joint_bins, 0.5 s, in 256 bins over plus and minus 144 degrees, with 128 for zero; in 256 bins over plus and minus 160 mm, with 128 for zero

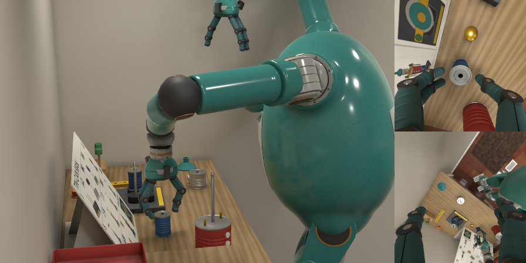R joints -19 134 57 110 -45 93 72, 312 -256 443, 1 0 -100, -91 42 -1, 126, tips 0 -75 146, 12 74 147, -12 74 147. L joints 79 71 -92 119 -102 65 -70, 369 244 73, 1 0 -100, -74 -67 -1, 56, tips 0 37 146, 12 -36 146, -12 -36 146. Torso joints 486. Base. Camera -172 1780 745, 26 -93 -27, -96 -27 -2

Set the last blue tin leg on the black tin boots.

128 128 128 128 128 128 128 255 128 128 128 128 128 128 128 128 128 126 127 127 127 126 127 128 44 128 118 127 128 137 128 128 137 128 128 128 128 128
